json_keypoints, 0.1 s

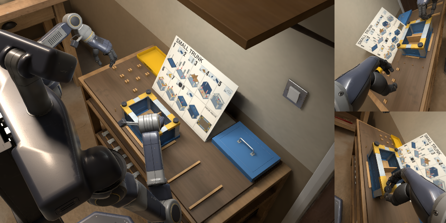R 388 48 139, 0 0 -100, 64 76 0, 21, tips 15 28 124, 24 64 125, 7 64 126, -10 40 66, -22 39 60. L 416 453 220, -1 -1 -100, -76 65 0, 34, tips 15 -22 124, 24 -72 126, 6 -71 125, -10 -40 66, -22 -39 60. Base. Camera -33 -646 1222, 38 53 -76, 81 -59 0
{"right": {"points": [388.3, 48.4, 259.1, 374.6, 32.5, 139.2, 401.1, 63.9, 139.1], "thumb": [14.7, 28.0, 124.1], "index": [23.7, 64.5, 125.1], "middle": [6.8, 63.6, 126.0], "ring": [-10.3, 40.3, 66.0], "little": [-21.6, 38.7, 59.7]}, "left": {"points": [416.9, 453.8, 339.6, 395.6, 470.8, 219.6, 436.9, 435.4, 219.6], "thumb": [15.2, -22.0, 124.2], "index": [23.8, -71.7, 125.5], "middle": [5.8, -71.1, 125.1], "ring": [-10.1, -39.9, 65.9], "little": [-21.6, -38.9, 59.6]}, "base": [0.0, 0.0, 0.000]}

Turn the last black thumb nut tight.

{"right": {"points": [388.1, 48.2, 259.2, 375.6, 33.7, 139.3, 399.6, 62.1, 139.1], "thumb": [14.8, 32.0, 124.1], "index": [23.7, 60.5, 125.1], "middle": [6.3, 60.6, 124.0], "ring": [-10.3, 40.4, 66.2], "little": [-21.3, 38.7, 59.7]}, "left": {"points": [416.7, 453.8, 339.6, 395.4, 470.8, 219.6, 436.9, 435.3, 219.6], "thumb": [15.7, -22.1, 124.1], "index": [23.8, -71.6, 125.5], "middle": [5.9, -70.7, 125.2], "ring": [-10.1, -40.0, 66.0], "little": [-21.4, -38.8, 59.6]}}
